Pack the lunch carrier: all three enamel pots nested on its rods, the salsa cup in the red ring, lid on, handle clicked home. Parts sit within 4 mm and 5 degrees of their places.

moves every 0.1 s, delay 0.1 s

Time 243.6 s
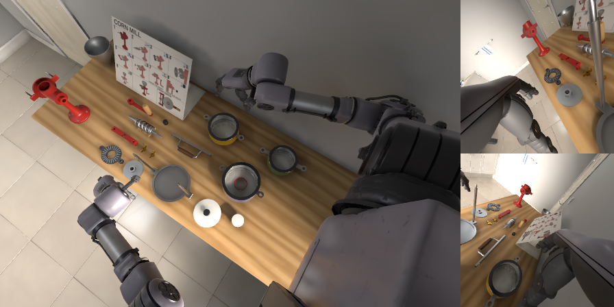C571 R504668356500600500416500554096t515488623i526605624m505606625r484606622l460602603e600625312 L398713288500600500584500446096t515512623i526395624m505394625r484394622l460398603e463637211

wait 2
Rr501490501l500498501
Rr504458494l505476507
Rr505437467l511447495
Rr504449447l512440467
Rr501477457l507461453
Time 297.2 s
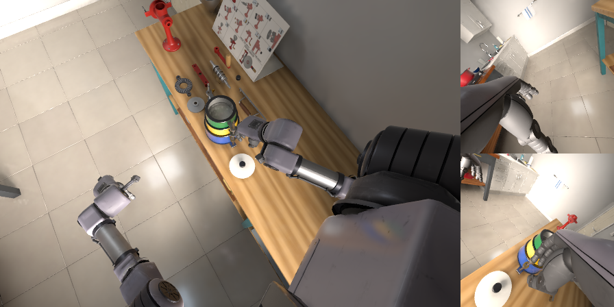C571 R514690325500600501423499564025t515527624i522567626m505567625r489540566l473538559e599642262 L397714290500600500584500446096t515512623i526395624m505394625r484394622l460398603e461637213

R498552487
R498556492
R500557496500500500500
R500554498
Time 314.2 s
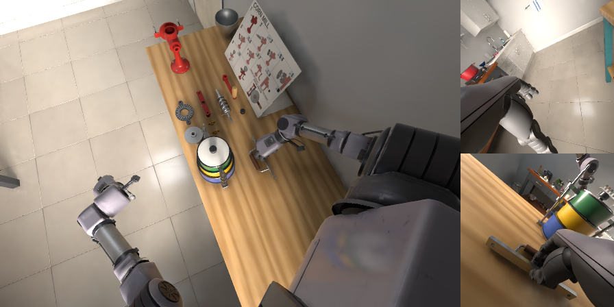C571 R538737326495600498410495457003t514537624i521555626m505555625r488541557l473539553e597637295 L397713288500600500584500446096t515512623i526395624m505394625r484394622l460398603e462636212

R512504481502500496500
R507503489r500501499l500501499
R502502497
hold
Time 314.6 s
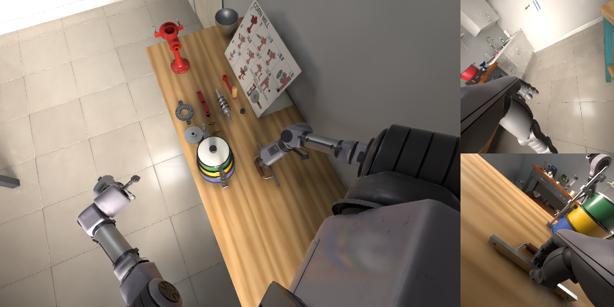C571 R542739320500600500410500457003t515536624i521554626m505554624r488543556l472540551e602636288 L397713289500600500584500446096t515512623i526395624m505394625r484394622l460398603e462636212

hold
R501501500t502514495i499492497m500495498
Rt501505498i500497499m500498499
R500501500t500499500i500501500m500501500
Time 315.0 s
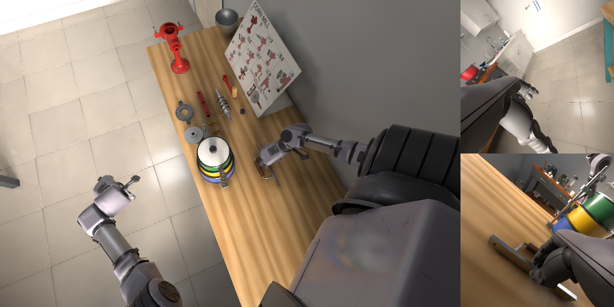C571 R542739320500600500410499457004t515536624i521554626m505554624r488543556l472540551e602636288 L397713289500600500584500446096t515512623i526395624m505394625r484394622l460398603e462636211

hold
Ri500501500m500501500
Rt500500499i500501500m500501500
Rt500498500i500503500m500504500
R500498500t500493500i501509500m500507501r500499503l500499502
R500488500t500490500i501511500m500510501r500499505l500499504
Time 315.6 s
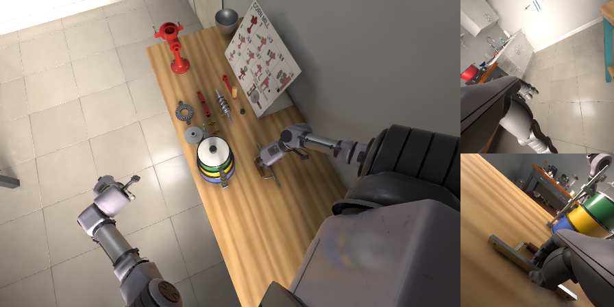C571 R542739320500600500410500457009t515533624i521557626m505558624r488543556l472540551e602636288 L397713289500600500584500446096t515512623i526395624m505394625r484394622l460398603e462636211

R500477500500500499500t500491500i501511500m500511501r500499505l500499504
R498476499501500498500t500495500r500499506l500499505
R494482497501500497500r500499505l500499504
R489490494503500493500r500499504l500499504
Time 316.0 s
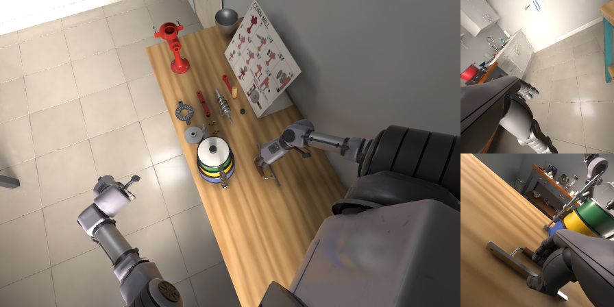C571 R542732320501600501410501457030t515524624i522569626m505569625r488541562l473539556e607632289 L397713289500600500584500446096t515512623i526395624m505394625r484394622l460398603e462636211

R485496493505501488500
R481499492507501485500
R479500492508502484500
R482500493507502486500
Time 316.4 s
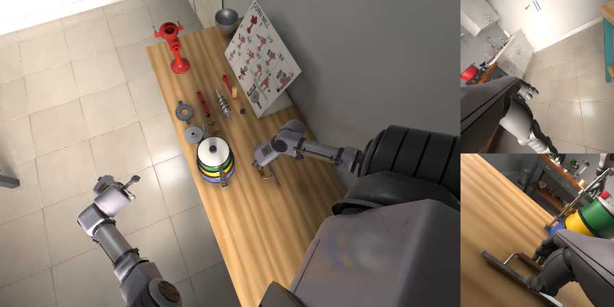C571 R537729317516599507411517458032t514523624i523570626m505570626r489540566l473538559e603638281 L397713288500600500584500446096t515512623i526395624m505394625r484394622l460398603e462636211

R486500494505501490500
R493500498503500494500
hold
hold
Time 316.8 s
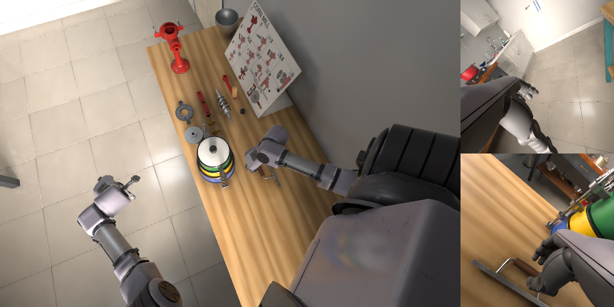C571 R531729315531594513414534462032t514523624i523570626m505570626r489540566l473538559e592645271 L397713289500600500584500446096t515512623i526395624m505394625r484394622l460398603e462636212

hold
hold
hold
R500511499t501497500i500503500m500503500
R501520499500500501500
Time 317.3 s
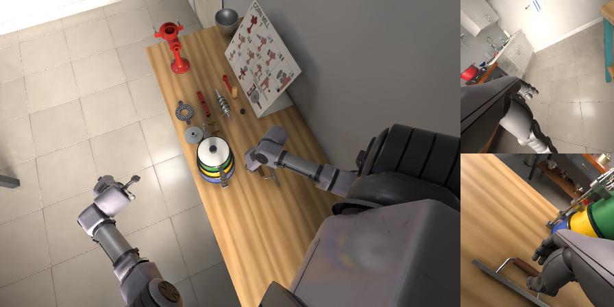C571 R531729315531594514414534462032t514523624i523570626m505570626r489540566l473538559e591646271 L397713289500600500584500446096t515512623i526395624m505394625r484394622l460398603e462636211

R500524499t500498500
R501520500
R500512500
hold
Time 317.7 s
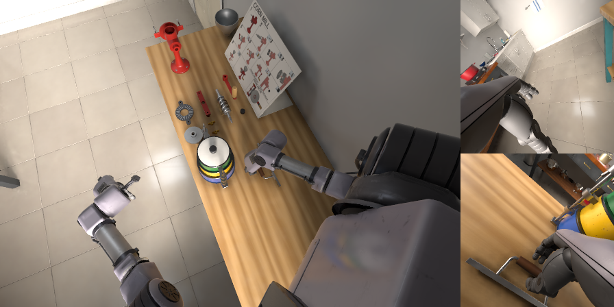C571 R532737315531594514414533462037t515521624i523573626m505573626r489540566l473538559e588647271 L397713289500600500584500446096t515512623i526395624m505394625r484394622l460398603e462636212

hold
R501501500499500500500i500502500
hold
R501501500500500500500i500503500
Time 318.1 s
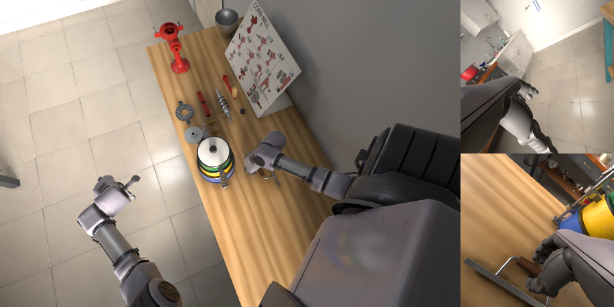C571 R531738315530595513414533462036t515521624i523571625m505573625r489540566l473538559e587647271 L397713289500600500584500446096t515512623i526395624m505394625r484394622l460398603e462636212

hold
Rt500502500i500500501m500498500
R501503501t500505500i500496500m500495500
R501505501t500505500m500495500
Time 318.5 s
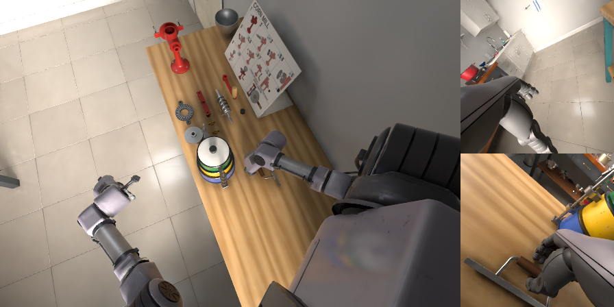C571 R531739315530595513414533462036t515521624i523572625m505572625r489540566l473538559e587647271 L397713289500600500584500446096t515512623i526395624m505394625r484394622l460398603e462636212

Rt500505500i500496500m500495500
Rt500504500i500497501m500495500
Rt500504500m500495500
Rt500504500i500497501m500495500
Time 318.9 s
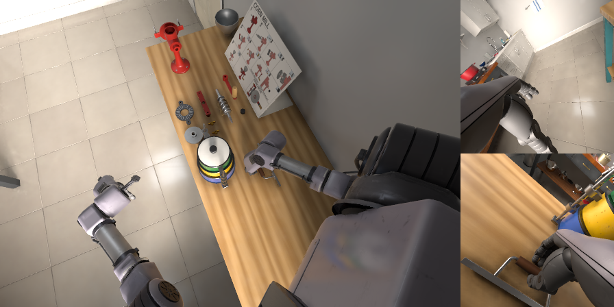C571 R531739315529595513413532462022t515528624i522564625m505565625r489540566l473538559e587648271 L397713289500600500584500446096t515512623i526395624m505394625r484394622l460398603e462636212

Rt500504500i500496500m500495500
Rt500499500i500496500m500495500
Rt501504499i500499500m500499499
Rt501512497i500497499m500497498r500500498l500500498
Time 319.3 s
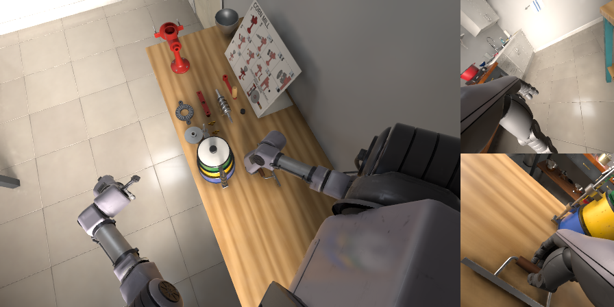C571 R531739315530595513413532462017t515528625i522561625m505561626r489540566l473538559e587648271 L397713289500600500584500446096t515512623i526395624m505394625r484394622l460398603e462636212

Rt502520494i500495498m500494497r500500497
Rt502520494i499493498m500493497l500500497
Ri499492498m500492497r500500497
R502501500500500500500t502519494i499492497r500500497l500500498
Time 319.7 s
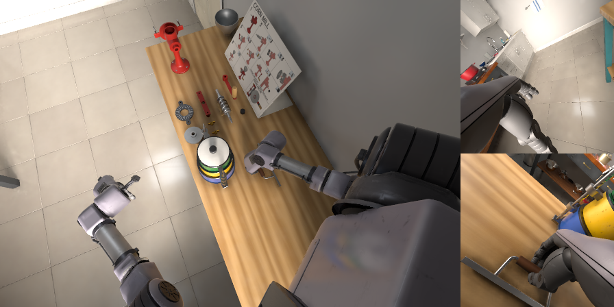C571 R531739315530595513414533462015t515530624i522560625m505560625r489540563l473538557e587648271 L397713289500600500584500446096t515512623i526395624m505394625r484394622l460398603e462636211

R503499500498500504500l500500498
R504497500497500508500r500501497l500500498
R505491501495499511500
R503487499494499514500i499491497m500491496r500501497l500501498
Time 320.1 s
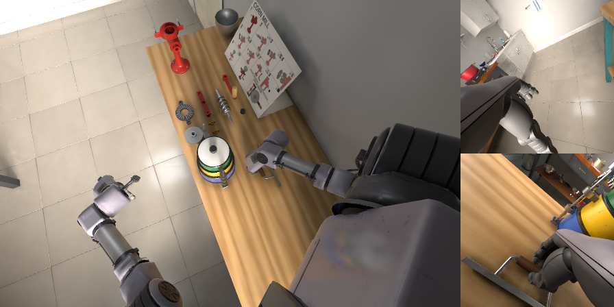C571 R532739315524596511412527461015t515531624i522561625m505561625r489541560l473538555e590646273 L397713289500600500584500446096t515512623i526395624m505394625r484394622l460398603e462636212

R502485496493500516500
R499486491492500517500
R496488485492500517500r500501499l500501498
R494489481492500517500
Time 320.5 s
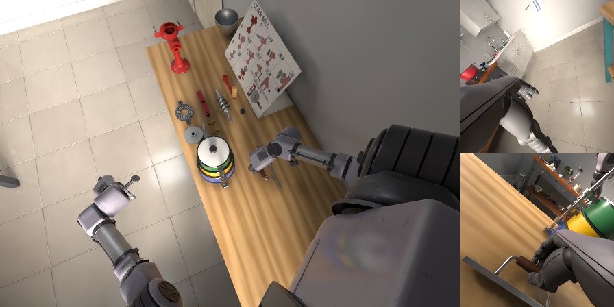C571 R532733312500600500409500459015t515531624i522561625m505560625r488542557l473539553e602638281 L397713289500600500584500446096t515512623i526395624m505394625r484394622l460398603e462636211

R493491476492500517500
R491493474492500517500
R490495472492500517500
R489495470492500517500
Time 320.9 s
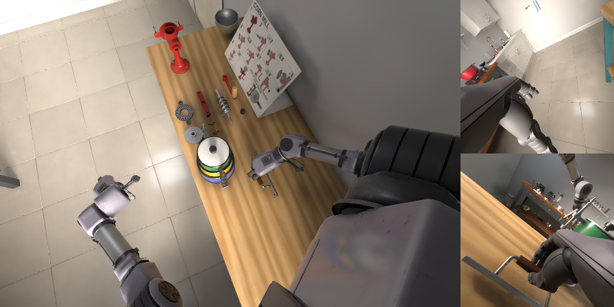C571 R528730304479597491411477460015t515531624i522561625m505560625r488543556l472540551e606636282 L397713289500600500584500446096t515512623i526395624m505394625r484394622l460398603e462636212

R489496470492500517500
R489498470491500517500
R490499472491499517500
R491500475492499517500
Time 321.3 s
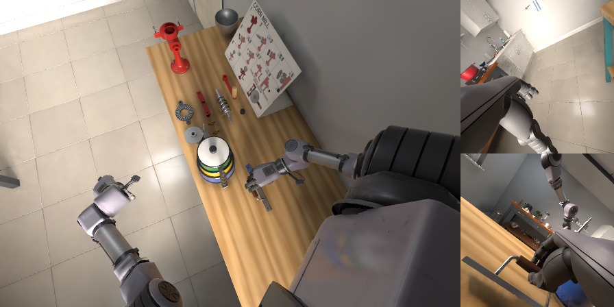C571 R523728290456588481420452464015t515531624i522561625m505560625r488543556l472540551e604637279 L397713289500600500584500446096t515512623i526395624m505394625r484394622l460398603e462636212

R494502477492500517500
R496504481492500517500
R498506487493500516500
R500507492493499515500
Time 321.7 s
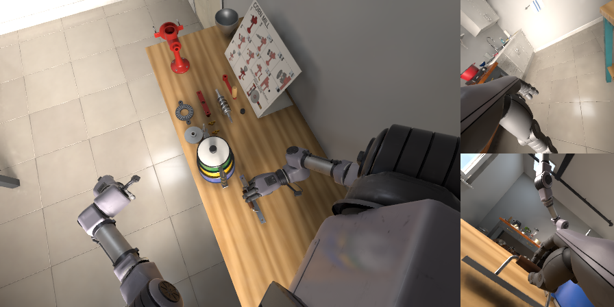C571 R519728281436572472434430471015t515531624i522561625m505560625r488543556l472540551e596643277 L397713288500600500584500446096t515512623i526395624m505394625r484394622l460398603e462636212

R502508496494499512500
R502507498496500509500
hold
R501502499499499500500
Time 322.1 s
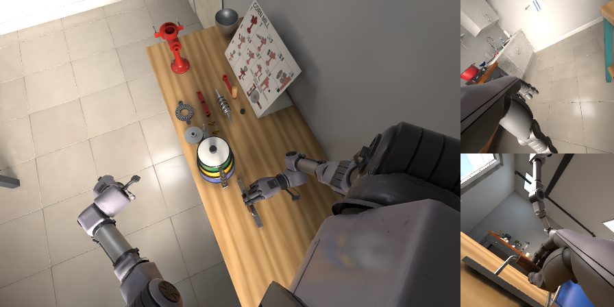C571 R519730278423555467450416477015t515531624i522561625m505561625r488543556l472540551e578649283 L397713289500600500584500446096t515512623i526395624m505394625r484394622l460398603e462636212

hold
hold
R502502499t502513496i499493498m500493497l500501500
Rt501504499i500498499m500497499l500501500
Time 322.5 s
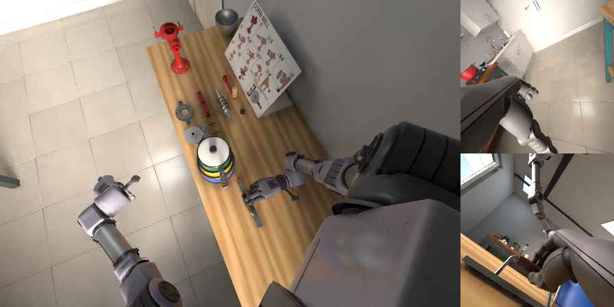C571 R519730278423555466450416477015t515531624i522561625m505561625r488543556l472540551e577649283 L397713289500600500584500446096t515512623i526395624m505394625r484394622l460398603e462636211

Rt500499500i500501500m500501500l500499500
R502502499l500499500
Rt500499500
Rt500499500i500500499m500500499
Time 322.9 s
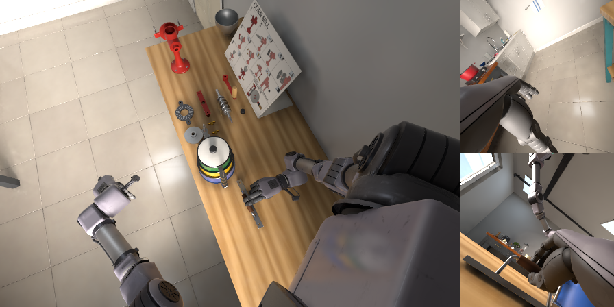C571 R519731278424555466450416477018t515530624i522564625m505563626r488543556l472539551e577649283 L397713289500600500584500446096t515512623i526395624m505394625r484394622l460398603e462636211

R501501499502500495500t500497500i500502500m500502500
R501500499504500490500t500493500i501507500m500508500r500499503l500499502
R502499499505500488500t500490500i501511500m500512499r500499505l500499504
R501498500505500488500i501510499m500511499r500499505l500499505
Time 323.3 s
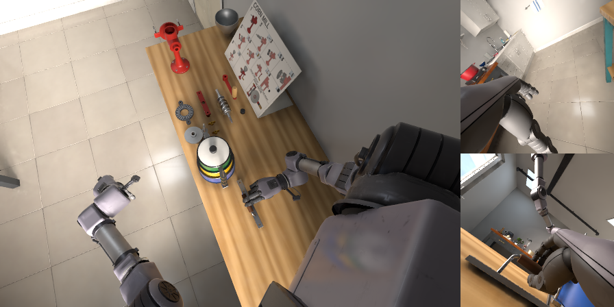C571 R520731278430565468441424473032t515524624i523570625m505571625r488542559l473538553e588646279 L397713288500600500584500446096t515512623i526395624m505394625r484394622l460398603e462636212

R499498500505500489500i500505500m500504500r500499505l500499505
R499498499505500489500i500500501r500499505l500499504
R500499499505500488500i500499500r500499504l500500503
R500499500506500487500i500499500m500499500
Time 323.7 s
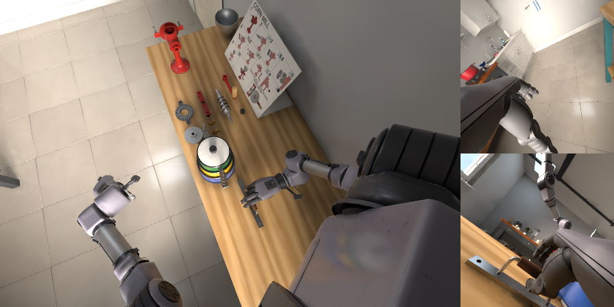C571 R520731278443577473430437468040t514519624i523575626m505575625r489540565l473537559e597642274 L397713289500600500584500446096t515512623i526395624m505394625r484394622l460398603e462636212

R499499499507500486500l500500501
R498498498508500484500
R498498499508500483500
R499498500508500483500
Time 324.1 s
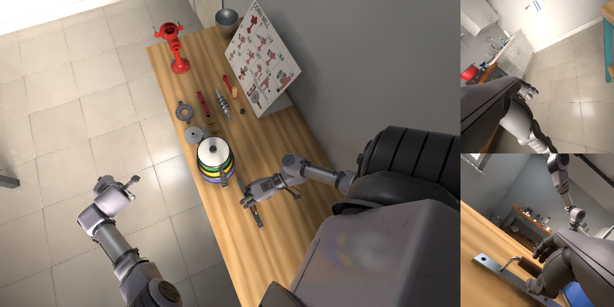C571 R520731278459589481419455463040t514519624i523575625m505575625r489540566l473537560e602640269 L397713289500600500584500446096t515512623i526395624m505394625r484394622l460398603e462636211

R499499500507500486500
R499500500506500488500
R499500500506500488500
R499500500505500489500
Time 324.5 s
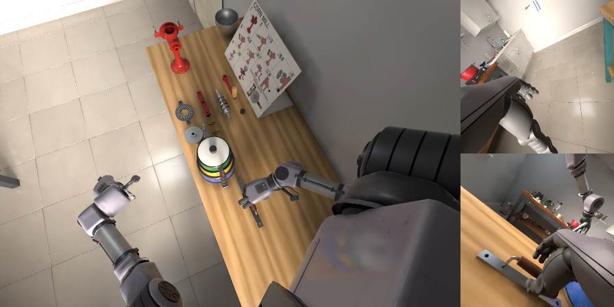C571 R520731278480597490411478459040t514519624i523575625m505575625r489540566l473537560e601640257 L397713289500600500584500446096t515512623i526395624m505394625r484394622l460398603e462636212

R499500499505500489500
R499500499505500489500
R499500499505500489500
R499500500505500490500
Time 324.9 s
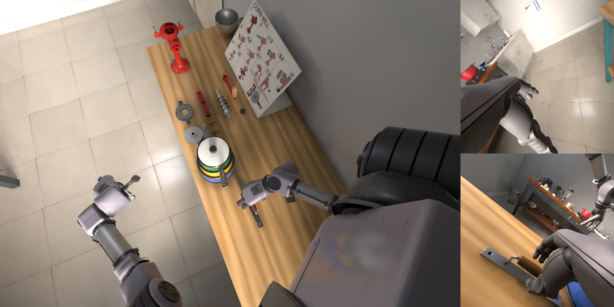C571 R520731278493600496409492459040t514519624i523575625m505575625r489540566l473537560e597641251 L397713289500600500584500446096t515512623i526395624m505394625r484394622l460398603e462636212

R499500501503500494500
R500500500
hold
hold
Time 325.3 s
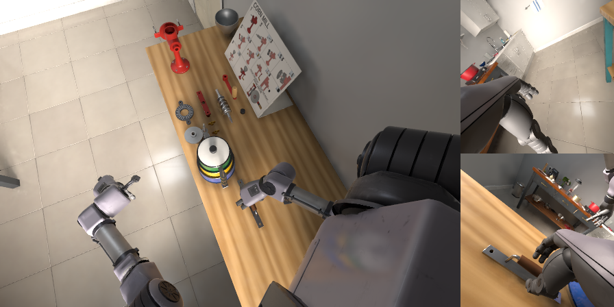C571 R521731279501600499409500458040t514519624i523575625m505575625r489540566l473537560e594642246 L397713289500600500584500446096t515512623i526395624m505394625r484394622l460398603e462636212

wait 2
Rt501503500i500497500m500497500
R499501501t501504500i500495500m500495500
Rt500504500m500495500
Rt500503500i500495500m500495500
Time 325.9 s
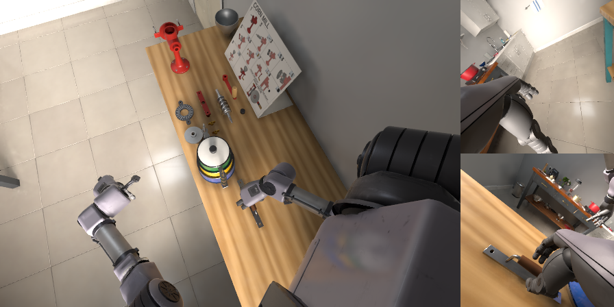C571 R521731279500600499409500458036t515521624i523572625m505572625r489540566l473537560e593642246 L397713289500600500584500446096t515512623i526395624m505394625r484394622l460398603e462636212

Rt500503500i500495500m500495500
Rt500503500i500495500m500495500
Rt500503500i500495500m500495500
Rt500503500i500495500m500495500
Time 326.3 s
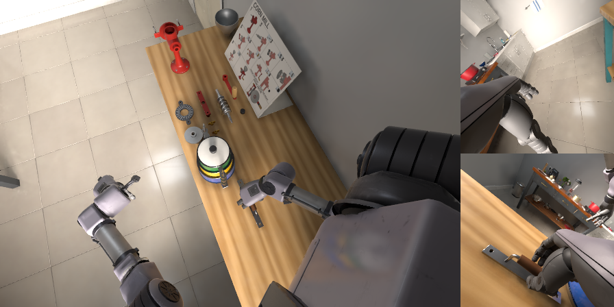C571 R520731279500600499409500458025t515525624i522565625m505565625r489540566l473537560e593642246 L397713289500600500584500446096t515512623i526395624m505394625r484394622l460398603e462636212

Rt500504500i500495500m500495500
Rt500504500i500495500m500495500
Rt500501500i499494500m500495500
Rt500504499i500498499m500498499
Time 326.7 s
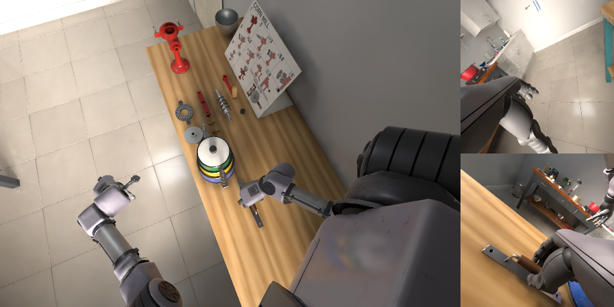C571 R520731279500600499409500458017t515528624i522560626m505560626r489540566l473537560e593642246 L397713289500600500584500446096t515512623i526395624m505394625r484394622l460398603e462636211

Rt501512497i500495498m500496497r500500498l500500498
Rt502519494i500493497m500494496r500500497
Rt502519494i499492497m500493496l500500497
R500498500i499490497m500491497r500500497
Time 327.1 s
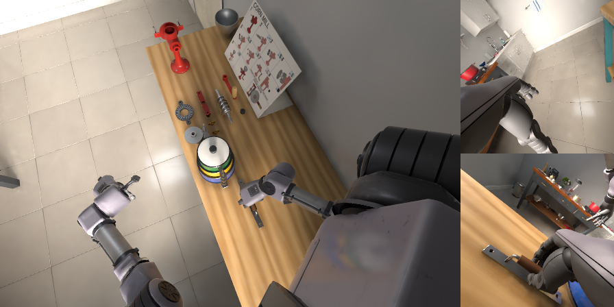C571 R521731279500600499409500458015t515529624i522560625m505560625r489540564l473537558e593642246 L397713289500600500584500446096t515512623i526395624m505394625r484394622l460398603e462636211

R500488500r500500497l500500498
R500477500l500500498
R500473500i499490496m500491496r500500497l500500498
R500475500
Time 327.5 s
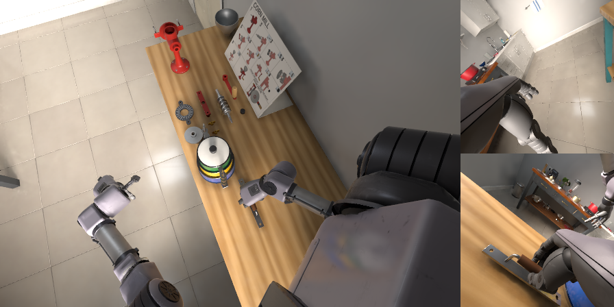C571 R521726279500600499409500458015t515530624i522560626m505559625r489540561l473537555e595641245 L397713289500600500584500446096t515512623i526395624m505394625r484394622l460398603e462636211

R500485500r500501497l500501498
R500495500
hold
Rr500501499l500501498
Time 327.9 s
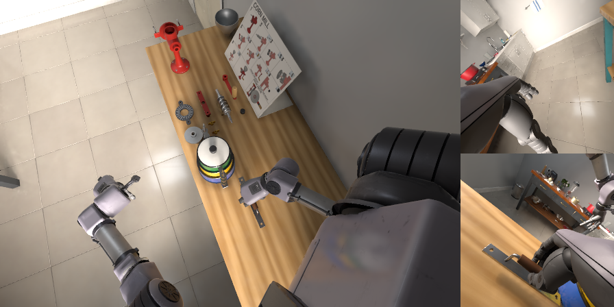C571 R521720279500600499409500458015t515530624i522560625m505559625r488541557l473538553e597640244 L397713289500600500584500446096t515512623i526395624m505394625r484394622l460398603e462636212

B499501500
B494504500
Rr500501499l500501499 B485510500
B474518500
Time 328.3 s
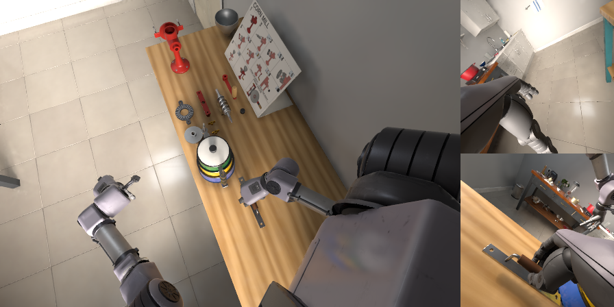C571 R521720278500600499409500458015t515530624i522560625m505559625r488542556l472539551e597640244 L397713288500600500584500446096t515512623i526395624m505394625r484394622l460398603e462636211

B465524500
B456530500
B450534500
B446537500
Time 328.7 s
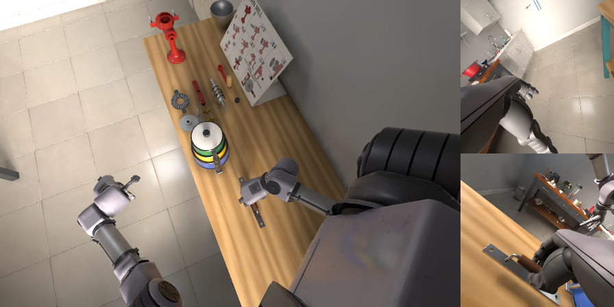C570 R519717276500600499409500459015t515530624i522560625m505559625r488543556l472540551e595637240 L395710286500600500584500445096t515512623i526395624m505394625r484394622l460398603e460634208

B446537500
R499499501501500500500 B446536500
B450533500
B455530501
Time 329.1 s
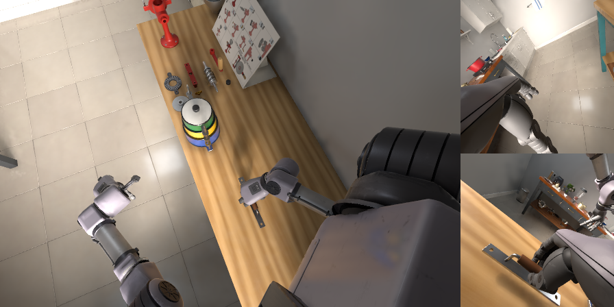C571 R518715276500600500409500458015t515530624i522560625m505559625r488543556l472540551e593635245 L394708285500600500584500446096t515512623i526395624m505394625r484394622l460398603e458632212

B464525501
B472519500
B483512500
B493505500
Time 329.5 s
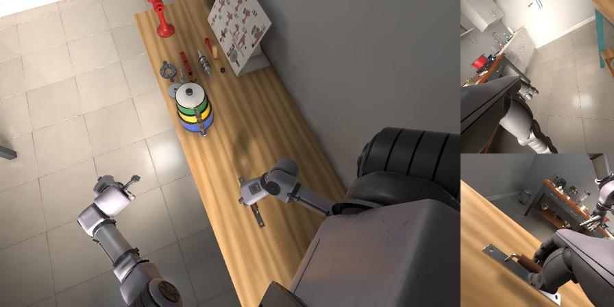C570 R525722283501600500409500459015t515530624i522560625m505559625r488543556l472540551e601642249 L402715294500600500584500445096t515512623i526395624m505394625r484394622l460398603e466638217

hold
hold
hold
hold
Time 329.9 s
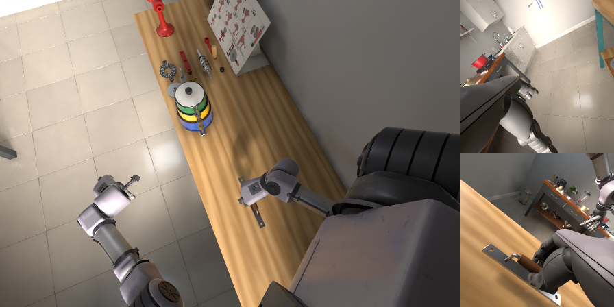C570 R524722286501600500409500459015t515530624i522560625m505559625r488543556l472540551e600642250 L401715296500600500584500445096t515512623i526395624m505394625r484394622l460398603e465638219

R499499502
R497493511
R494487523
R491480537
R488476544
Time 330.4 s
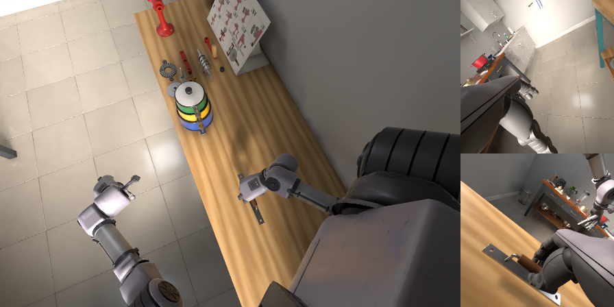C570 R522718292501600500409500459015t515530624i522560625m505559625r488543556l472540551e602643260 L401715296500600500584500445096t515512623i526395624m505394625r484394622l460398603e465638219

R487474548
R486474548500500501500
R486474547
R485474547
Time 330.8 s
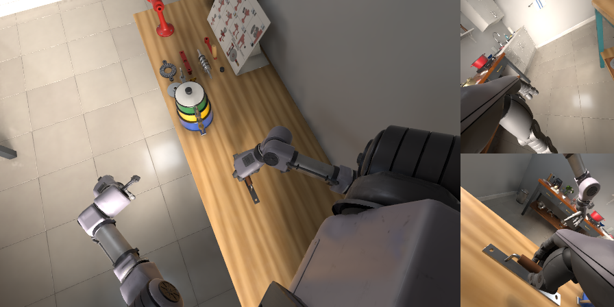C570 R517709310500600500409500459015t515530624i522560625m505559625r488543556l472540551e604643279 L401715296500600500584500445096t515512623i526395624m505394625r484394622l460398603e465639219

R483473548
R482474547
R480474545
R479474544
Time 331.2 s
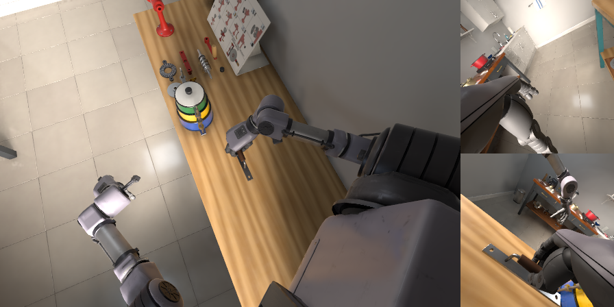C570 R511698329500600500409500459015t515530624i522560625m505559625r488543556l472540551e601639302 L401715296500600500584500445096t515512623i526395624m505394625r484394622l460398603e465638219

R477473544500501501500
R476473542
R474473541
R471473540501500500500
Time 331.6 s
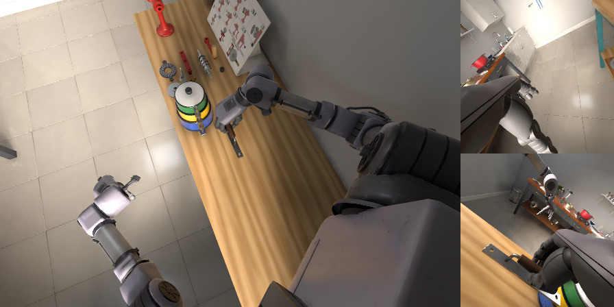C570 R501687348499600499409499459015t515530624i522560625m505559625r488543556l472540551e591636317 L401715296500600500584500445096t515512623i526395624m505394625r484394622l460398603e465638219

R468473539
R467474536
R466475535
R463475535501500501500
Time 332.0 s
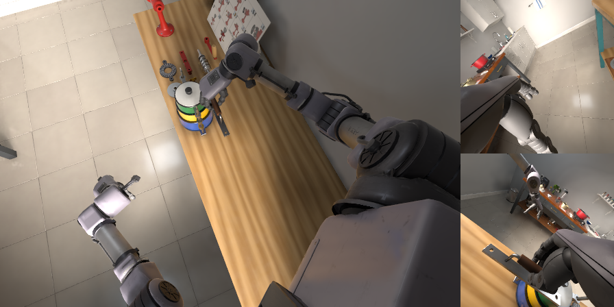C570 R489676364499600500409499459015t515530624i522560625m505559625r488543556l472540551e572636326 L401715296500600500584500445096t515512623i526395624m505394625r484394622l460398603e465638219

R463477534
R463479534
R463486534
R468495529
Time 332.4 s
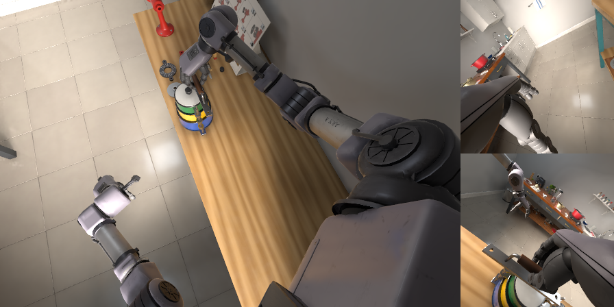C570 R473666379498600500409498459015t515530624i522560625m505559625r488543556l472540551e547631332 L401715296500600500584500445096t515512623i526395624m505394625r484394622l460398603e465638219

R479507519
R489514510
R496513504
hold
